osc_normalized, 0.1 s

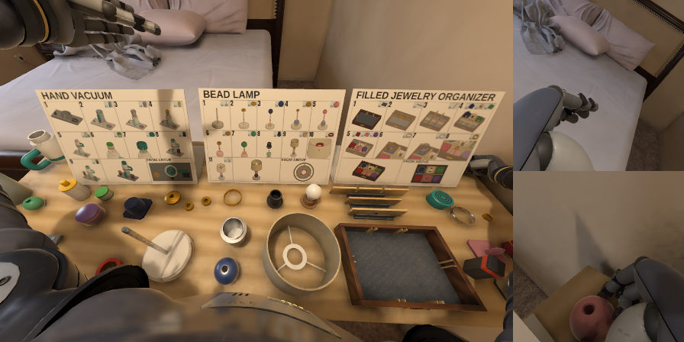R 658 -650 24, 61 43 -67, 57 -82 0, 29, tips 15 16 124, 15 77 125, 6 44 68, -10 40 61, -21 40 55. L 475 278 433, 73 -57 -37, -62 -78 -3, 96, tips 15 12 123, 21 -106 124, 4 -106 125, -13 -107 122, -28 -104 102. Base. Camera 124 12 508, 60 10 -79, 16 -99 0

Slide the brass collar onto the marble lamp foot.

[-0.006, -0.001, 0.026, 0.000, 0.000, 0.000, 0.70, 0.000, 0.000, 0.000, 0.000, 0.000, 0.000, 0.000, 0.000, 0.000, 0.000, 0.000, 0.000, 0.000, 0.000, 0.000, 0.000, 0.000, 0.000, 0.000, 0.000, 0.000, -1.00, 0.000, 0.000, 0.000, 0.000, 0.000, 0.000, 0.000, 0.000, 0.000, 0.000, 0.000, 0.000, 0.000, 0.000, 0.000, 0.000, 0.000, 0.000]
